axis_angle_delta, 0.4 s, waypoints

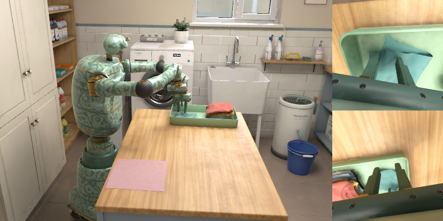R 538 -120 149, 10 4 -99, -99 -1 -10, 32. L 557 68 37, 1 -1 -100, 96 -28 1, 36. Base. Camera 598 -1865 778, -7 93 -36, 100 8 1

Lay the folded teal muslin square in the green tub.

left position: -0.2 0.0 -1.3
base: 0.0 0.0 0.0
